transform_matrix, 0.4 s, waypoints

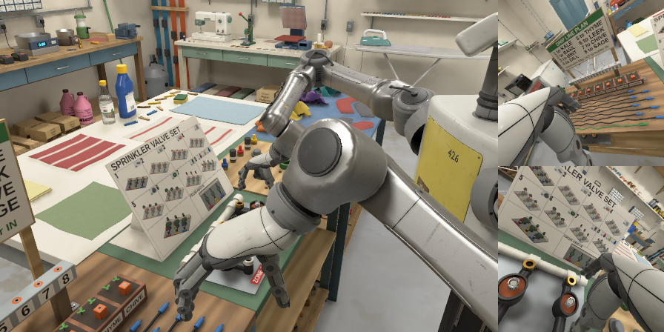R 492 -324 942, 0 0 -100, 78 -63 0, 104, tips 9 -10 133, 24 112 135, 7 110 135, -11 43 71. L 560 334 1179, 0 0 -100, -100 0 0, 104, tips 9 10 133, 25 -112 135, 7 -113 135, -11 -113 131. Base. Camera 560 716 1567, -4 -89 -46, -100 4 1
right matrix: 0.625 0.781 0.003 0.492 0.781 -0.625 0.002 -0.324 0.003 0.001 -1.000 0.942; gripper: 0.104; thumb: 0.009 -0.010 0.133; index: 0.024 0.112 0.135; middle: 0.007 0.110 0.135; ring: -0.011 0.043 0.071
left matrix: 0.000 -1.000 -0.002 0.560 -1.000 0.000 0.001 0.334 -0.001 0.002 -1.000 1.179; gripper: 0.104; thumb: 0.009 0.010 0.133; index: 0.025 -0.112 0.135; middle: 0.007 -0.113 0.135; ring: -0.011 -0.113 0.131
base: 0.000 0.000 0.000

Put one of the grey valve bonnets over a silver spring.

right matrix: 0.622 0.783 0.002 0.481 0.783 -0.622 0.001 -0.344 0.002 0.001 -1.000 0.956; gripper: 0.087; thumb: 0.010 0.001 0.134; index: 0.026 0.101 0.136; middle: 0.007 0.101 0.135; ring: -0.011 0.044 0.071
left matrix: 0.000 -1.000 -0.001 0.560 -1.000 0.000 0.001 0.334 -0.001 0.001 -1.000 1.179
